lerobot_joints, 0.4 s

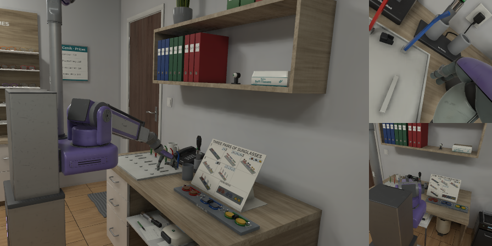R joints -32 69 100 -37 -50 69, 619 273 50, 0 -1 -100, 96 -29 0, 93, tips 15 -9 122, 24 104 119, 6 105 123, -9 31 79, -18 32 70. Torso joints 706. Base. Camera -307 -1211 618, 57 81 -15, 82 -57 4
{"j1.pos": -32.4, "j2.pos": 69.3, "j3.pos": 99.8, "j4.pos": -37.1, "j5.pos": -49.7, "j6.pos": 68.6, "grip.pos": 100, "thumb_x.pos": 14.7, "thumb_y.pos": -9.3, "thumb_z.pos": 121.9, "index_x.pos": 23.8, "index_y.pos": 103.6, "index_z.pos": 119.1, "middle_x.pos": 5.8, "middle_y.pos": 104.7, "middle_z.pos": 123.2, "ring_x.pos": -8.8, "ring_y.pos": 31.3, "ring_z.pos": 78.6, "little_x.pos": -18.4, "little_y.pos": 32.4, "little_z.pos": 70.2, "t1.pos": 705.6, "forward.pos": 0.0, "left.pos": 0.0, "turn_left.pos": 0.0}

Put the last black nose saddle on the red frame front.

{"j1.pos": -35.0, "j2.pos": 70.6, "j3.pos": 163.0, "j4.pos": -30.8, "j5.pos": -43.1, "j6.pos": 52.7, "grip.pos": 100, "thumb_x.pos": 14.8, "thumb_y.pos": -8.9, "thumb_z.pos": 121.9, "index_x.pos": 23.8, "index_y.pos": 103.8, "index_z.pos": 119.2, "middle_x.pos": 5.8, "middle_y.pos": 104.9, "middle_z.pos": 123.1, "ring_x.pos": -9.0, "ring_y.pos": 31.3, "ring_z.pos": 77.7, "little_x.pos": -18.2, "little_y.pos": 32.6, "little_z.pos": 70.2, "t1.pos": 705.6, "forward.pos": 0.0, "left.pos": -0.2, "turn_left.pos": 0.0}
